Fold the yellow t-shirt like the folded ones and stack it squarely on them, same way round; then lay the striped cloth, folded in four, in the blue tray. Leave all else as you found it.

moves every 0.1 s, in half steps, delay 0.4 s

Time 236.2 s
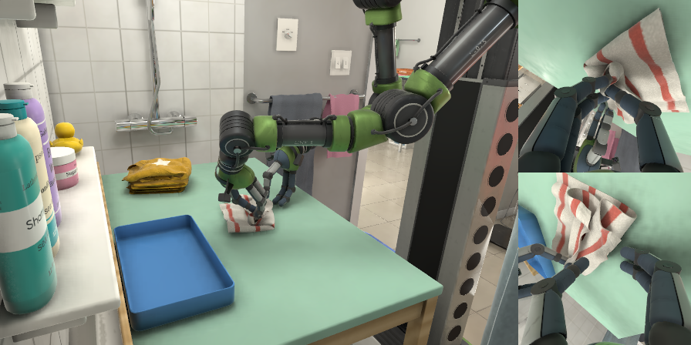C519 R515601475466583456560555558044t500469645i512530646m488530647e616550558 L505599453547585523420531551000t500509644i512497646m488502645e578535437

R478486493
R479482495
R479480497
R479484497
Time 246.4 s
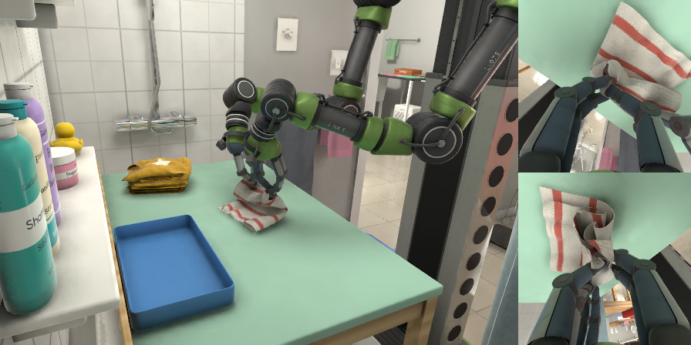C519 R504589480536593490551489585000t500494645i512505647m488504647e571553533 L515588461526596509414519547000t500509644i512497646m488502645e601548443

R513504509 L516504510502500499500
R524510517502500499500 L527512518503500496500
R531516522503500496500 L534518523504500496500
R532518524504500496500 L534520523504500496500
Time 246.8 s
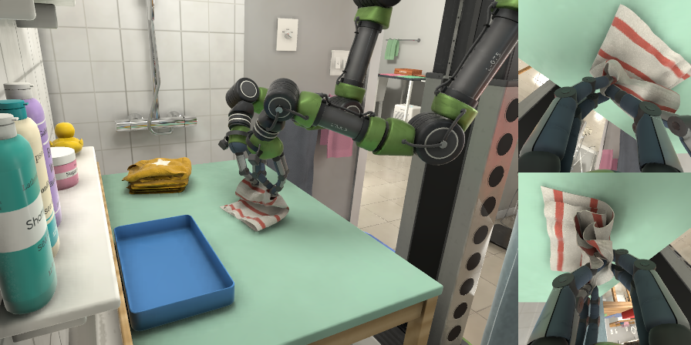C519 R504590480536593490551490585000t500494645i512505647m488504647e572553533 L516588461526596508414519547000t500509644i512497646m488502645e601548443

R525518519504500494500 L528522520504500494500
R518518513504500494500 L521522514504500494500
R511520508505500493500 L513522507505502493500
R506520504506500490500 L506522504506500490500
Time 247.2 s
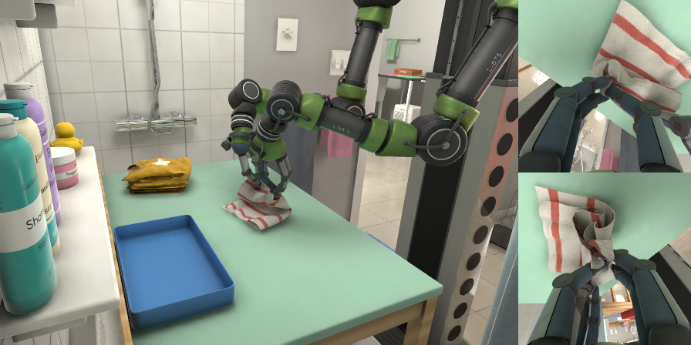C519 R507591482537593490551489585000t500494645i512505647m488504647e575554535 L519589464527596510414520547000t500509644i512497646m488502645e604549443

R503520501508500489500 L502522499508500489500
R499520498510500488500 L501524497508500489500
R496520497510500488500 L500524496508500489500
R496518496510500488500 L500524496508500489500
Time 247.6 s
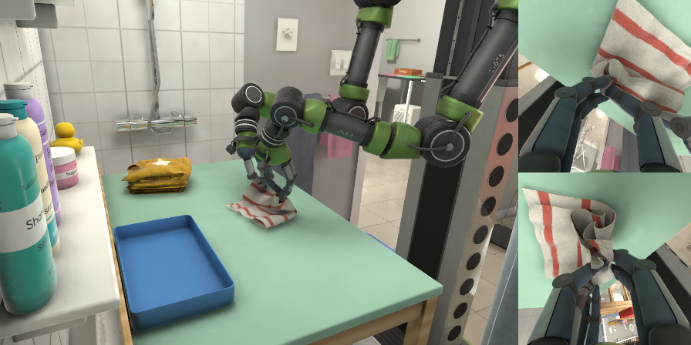C519 R510594484540591492551485585000t500494645i512505647m488504647e576554535 L522593466531594512415522548000t500509644i512497646m488502645e605550443

R496514497 L501516497506500490500
hold
L502502499
R502498499
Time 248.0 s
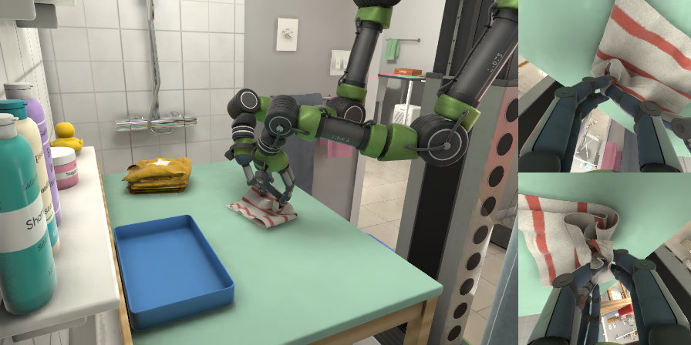C519 R510598484546589497549478584000t500494645i512505647m488504647e572553533 L522597466537592516416525549000t500509644i512497646m488502645e602549443

R502498499
hold
Ri500476486m500475485
R499498498t500521486i500484491m500484490
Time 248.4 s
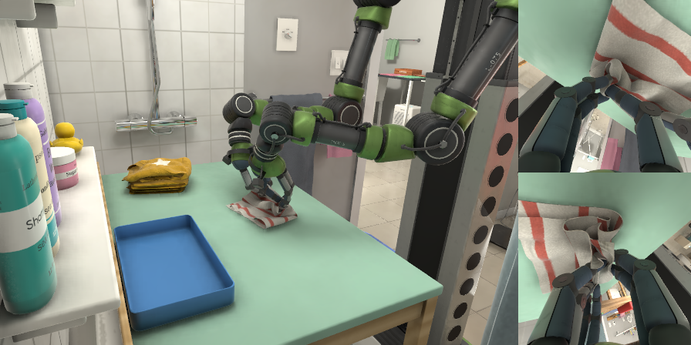C519 R509599484548587499549474584000t500494645i512505647m488504647e571553533 L522599466540590518417527550000t500509644i512497646m488502645e600548442

R498498496t500502496i500501497m500501497
R496498497t500487500i500513500m500513500
R496498497t500485501i500515500m500516500
R496498497504498504500t500483502i500515501m500516501
R496496497507496510500t500493501i500507501m500508501
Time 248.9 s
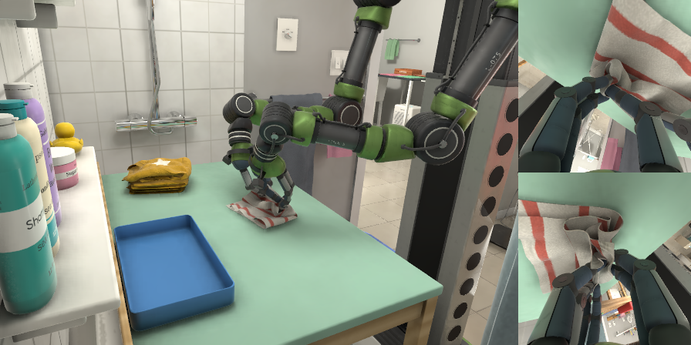C519 R509599484548588499549474584000t500494645i512505646m488504647e570552533 L522599466540590518417527550000t500509644i512497646m488502645e600548442

R497494499511492512500i500502500m500502500
R498490501512492514500i500499500
R498490501514492515500t500501500
R498488501513492513500m500499500
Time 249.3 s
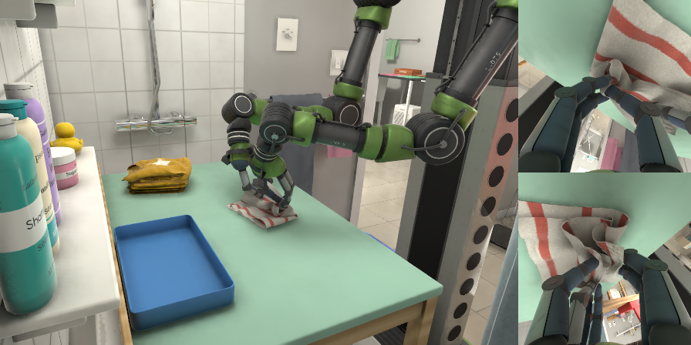C519 R508599483548588500549474583023t500479645i512519646m488519646e570552532 L522599466540590518417527550000t500509644i512497646m488502645e601548442

R499492503510494511500
hold
R501496502
hold
